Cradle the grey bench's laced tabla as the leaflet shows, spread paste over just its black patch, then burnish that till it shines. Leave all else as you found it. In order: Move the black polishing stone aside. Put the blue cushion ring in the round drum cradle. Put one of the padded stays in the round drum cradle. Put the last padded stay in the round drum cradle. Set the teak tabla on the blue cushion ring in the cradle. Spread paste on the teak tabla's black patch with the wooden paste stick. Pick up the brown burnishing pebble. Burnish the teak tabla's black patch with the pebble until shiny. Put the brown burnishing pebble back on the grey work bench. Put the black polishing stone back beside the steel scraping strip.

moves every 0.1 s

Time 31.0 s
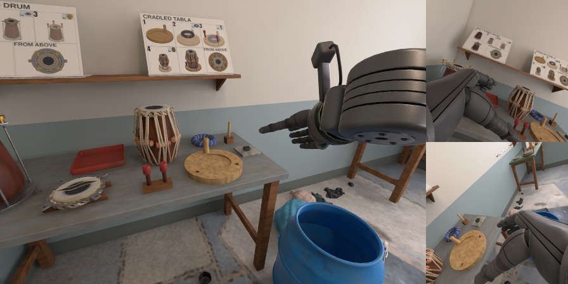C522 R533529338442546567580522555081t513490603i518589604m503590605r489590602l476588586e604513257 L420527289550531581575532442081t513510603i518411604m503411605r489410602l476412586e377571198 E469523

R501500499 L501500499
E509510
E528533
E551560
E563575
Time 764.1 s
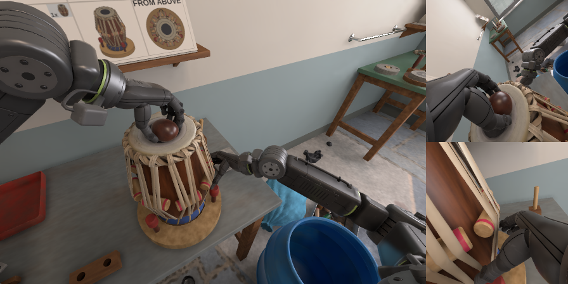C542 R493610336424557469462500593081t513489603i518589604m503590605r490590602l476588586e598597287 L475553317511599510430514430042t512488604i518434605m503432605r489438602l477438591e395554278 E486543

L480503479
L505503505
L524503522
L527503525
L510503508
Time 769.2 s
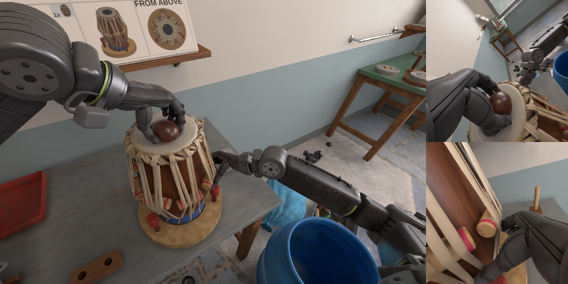C542 R494610336424557469462500593081t513489603i518589604m503590605r490590602l476588586e598598288 L477554318510599510430514430042t512488604i518435605m503432605r489438602l477438591e396553279 E486543

L526503525
L515503515
L493503494
L469502472
L460503464t503468491i500518497m501513497
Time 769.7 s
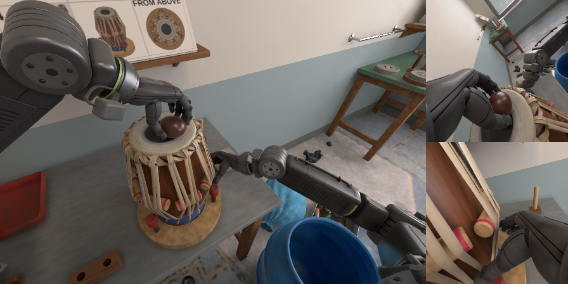C542 R493610336424557469462500593081t513489603i518589604m503590605r490590602l476588586e598597287 L478554320510599510430514430042t512487604i518434605m503432605r489438602l477438591e396553280 E486543

L481503484
L512502514
L537502538
L543503544
L518503518t501466490i499516496m501511497
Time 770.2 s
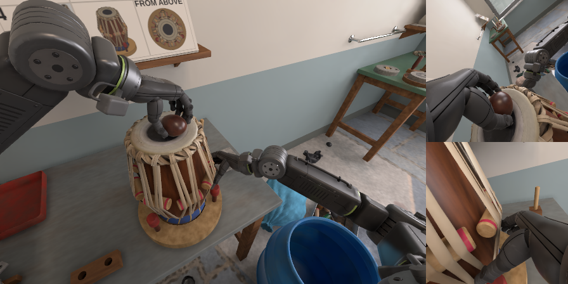C542 R494610336424557469462500593081t513489603i518590604m503590605r490590602l476588586e598598288 L482554325510599509430513430042t514488605i519435605m503433605r489439602l477438591e401552283 E486543

L485503486
L459502462
L453503457
L476502479
L507502508
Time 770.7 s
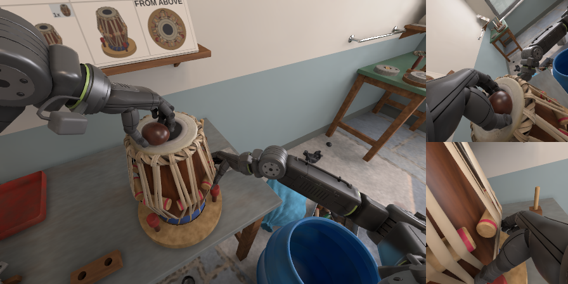C542 R494610336424557469462500593081t513489603i518589604m503590605r490590602l476588586e599598288 L472554316511599511430515430042t513487605i519434605m504432605r489438602l477438591e392554275 E486543

L532503533
L541503541
L527503527
L505503505
L479503481
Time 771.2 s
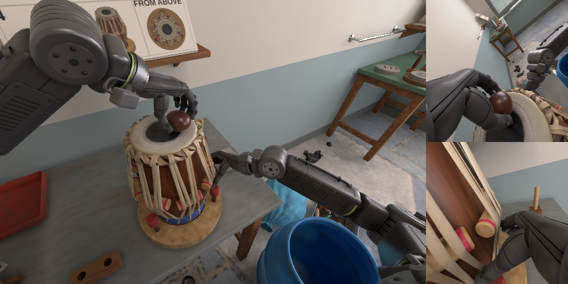C542 R493610336424557469462500593081t513489603i518589604m503590605r490590602l476588586e598598287 L482554327510599509430513430042t513488605i519434605m504432605r489438602l477438591e401553283 E486543

L463502466
L463503466
L475502478
L502502504
L526502528
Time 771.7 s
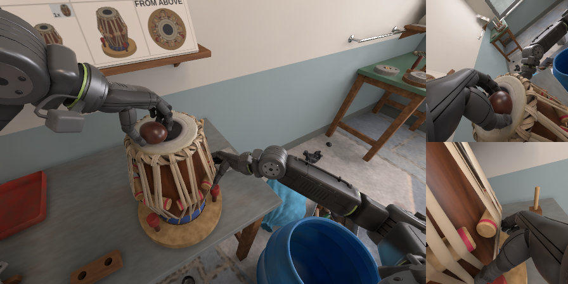C542 R494610336424557469462500593081t513489603i518589604m503590605r490590602l476588586e598598288 L472554318510599510430515430042t513488605i519434605m504432605r489438602l477438591e392555275 E486543

L542503543
L543503544
L517503517
L485503486
L460502462
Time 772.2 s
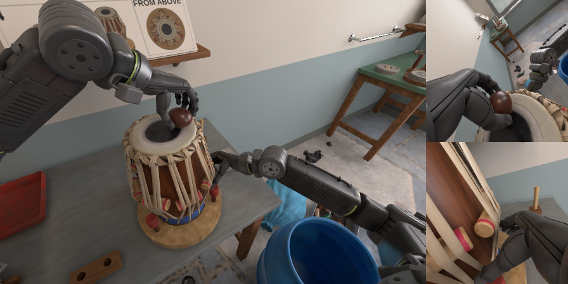C542 R493610336424557469462500593081t513489603i518589604m503590605r490590602l476588586e598597287 L482554329510599509430513430042t513487604i519434605m504432605r489438602l477438591e401553283 E486543

L452503455t501468491i498518497r501506498
L466503469
L488502490
L514503516
L532503534
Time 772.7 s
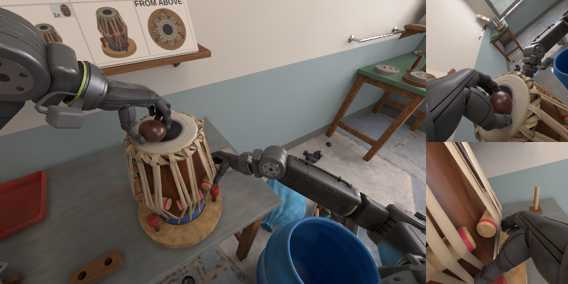C542 R494610336424557469462500593081t513489603i518589604m503590605r490590602l476588586e598598288 L470554319511599510430515430042t513488605i519434605m504432605r489438601l477438591e392555276 E486543

L541503542t501467490m500512498r500504499
L537503537
L510503511
L480503482
L458503461
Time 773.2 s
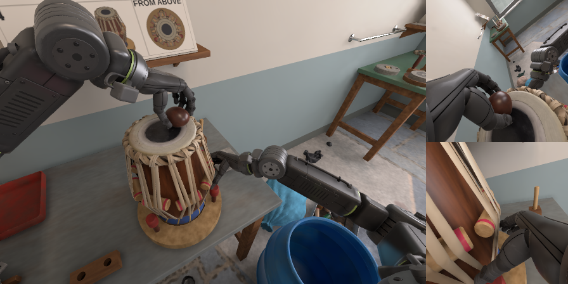C542 R493610336424557469462500593081t513489603i518589604m503590605r490590602l476588586e598598287 L481554330510599509430513430042t513487605i518434605m504432605r489438601l477438591e400554283 E486543

L451503455
L468502471
L491503493
L517503519
L534503536
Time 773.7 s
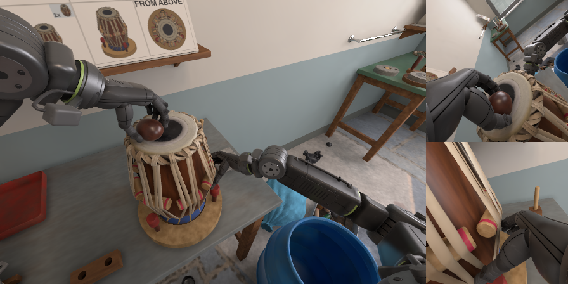C542 R494610336424557469462500593081t513489603i518589604m503590605r490590602l476588586e598598288 L469554320511599510430515430042t513488604i518434605m504432605r489438601l477438591e392555276 E486543

L542503543
L537503537
L510503510
L480503481
L458502461
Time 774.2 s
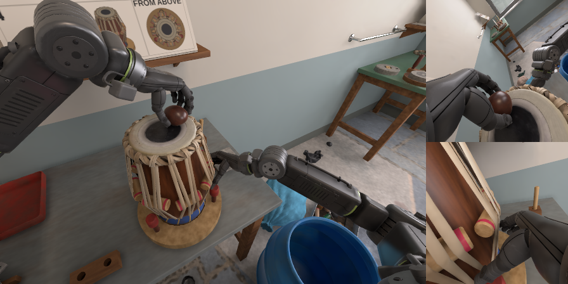C542 R493610336424557469462500593081t513489603i518589604m503590605r490590602l476588586e598597287 L480554331510599509430513430042t513487604i518434605m504432606r489438601l477438591e400554283 E486543

L451503455
L467502470
L491502493
L517502519
L534503536
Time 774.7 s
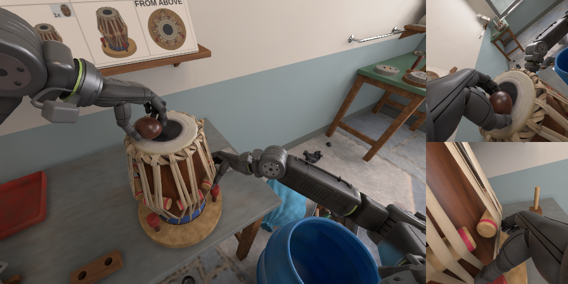C542 R494610336424557469462500593081t513489603i518589604m503590605r490590602l476588586e598598288 L469554322511599510430514430042t513487604i518434605m504432606r489438601l477438591e392556275 E486543

L541503542
L537503537
L510503510
L480503482
L458502460
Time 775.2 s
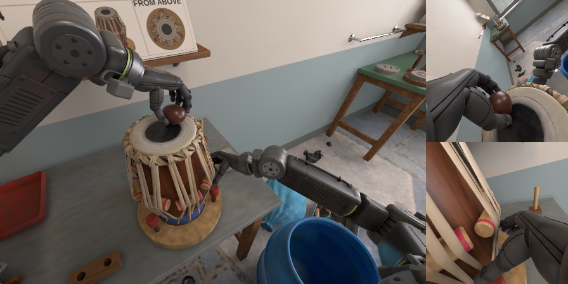C542 R493610336424557469462500593081t513489603i518589604m503590605r490590602l476588586e597597287 L477554331510599509430514430042t513487604i518434605m504432606r489438601l477438591e400554282 E486543

L451502455
L468502471
L492503494
L519503520
L536503537
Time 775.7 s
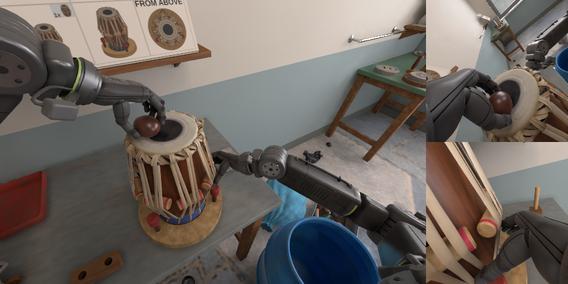C542 R494610336424557469462500593081t513489603i518589604m503590605r490590602l476588586e598598288 L468554323510599510430515430042t513487604i518434605m504432606r489438601l477438591e392556275 E486543

L540503541
L532503532t500468490m500513497r502504500
L504503505
L476503478
L456502459
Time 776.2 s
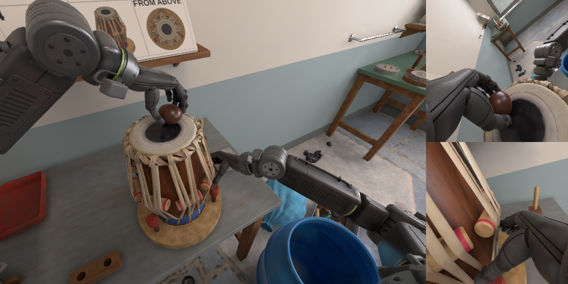C542 R493610336424557469462500593081t513489603i518589604m503590605r490590602l476588586e598597287 L475554331510599509430514430042t512487604i518434605m503432605r489437602l477438591e398555281 E486543

L452503456
L474502477
L503502505
L529503530
L541503541t503467491r501505499
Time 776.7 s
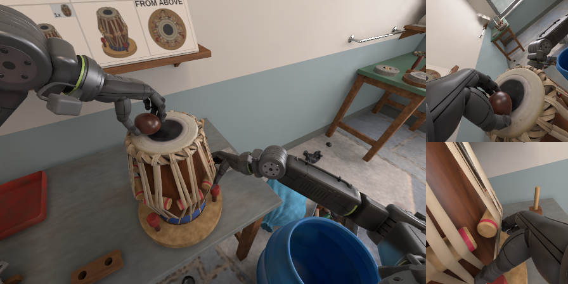C542 R494610336424557469462500593081t513489603i518590604m503590605r490590602l476588586e598598288 L468554326510599510430514430042t511488604i518435605m503432605r490437602l477438591e393556277 E486543

L533503533
L515503516
L491503492
L475503477
L475503477
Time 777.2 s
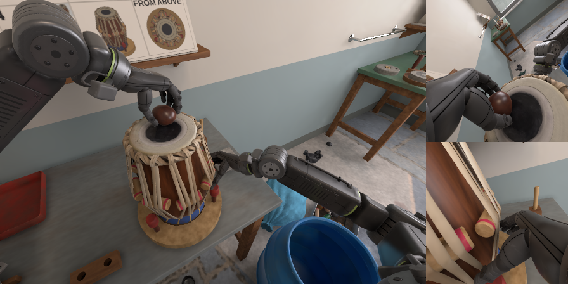C542 R493610336424557469462500593081t513489603i518589604m503590605r490590602l476588586e598598287 L473554332510599510430514430042t512488604i518435605m503432605r490438602l477438591e397555280 E486543

hold
hold
hold
hold
R505498501 L499500499e497494498
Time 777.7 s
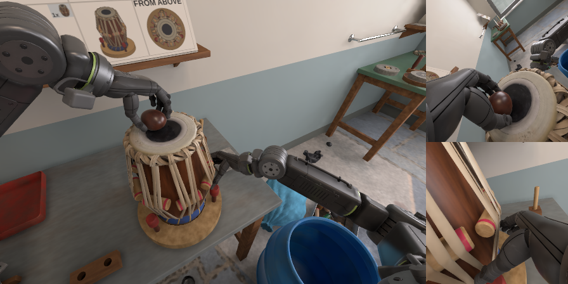C542 R493610336424557469462500593081t513489603i518589604m503590605r490590602l476588586e598598287 L469554327510599510430514430042t513488604i518434605m503432605r490438602l477438591e394556277 E486543

R511496504 L499497499e496488497
R517493506 L499494499e497486497
R520492507 L499490498e497486497
R519493506 L499486498e500484499
R516494505 L500485498e500485499
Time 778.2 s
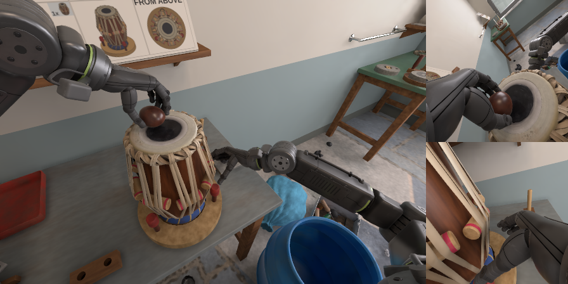C542 R500607339424557469462500593081t513489603i518589604m503590605r490590602l476588586e603593286 L469551327510599509430514430042t513488605i518435605m503432605r490438602l477438591e393550276 E486543

R510496503 L500488499
hold
hold
hold
R505496499503499498500t500506501i500497501m500497500r500497500l500498501 L491499496501498500500e493495492
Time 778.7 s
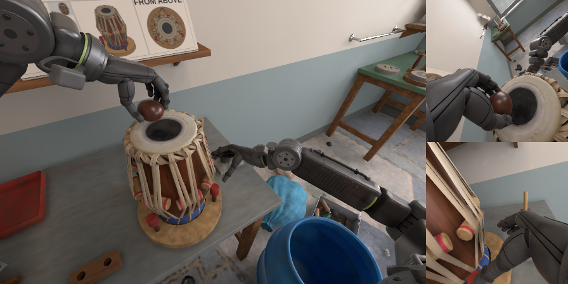C542 R503606340424557469462500593081t513489603i518589604m503590605r490590602l476588586e604591286 L469548327510599509430514430042t513488605i518435605m503432605r490438602l477438591e393547276 E486543

R511493499506498496500i500495501m500495500r500495500l500497502 L481499493501496500500e484489481
R519488498510496494500m500495500r500495500 L466499489500493500500e473484466
R526485498513495493500t500504501i500498501m500499500r500497500l500498501 L455499486500490500500e468480454
R531482498515495491500t499500500i500499500m500498500 L447500485500489500500e468481447
R534481498516494490500t500499500 L444502486500488500500e472491449
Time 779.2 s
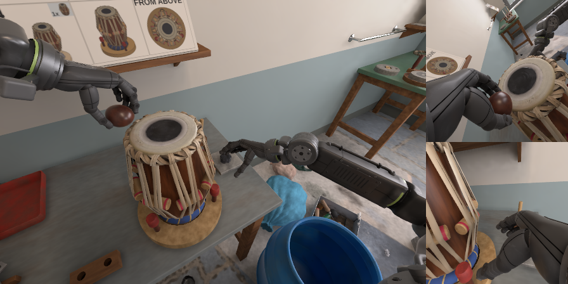C542 R513601340432569476456488589076t513496605i517584606m503585605r490585602l476584588e611583284 L452548323509599511439514422042t513488605i518435605m503432605r490438602l477438591e382541261 E486543

R534481499517494490500t500499500 L445508493500488500500e478502457
R534481499517494490500l500499500 L447515501500488500500
R535482499517494490500 L451523511500489501500
R535482498517494490500 L456529518500488501500
R535482497517493490500l500501500 L461533523500486501500
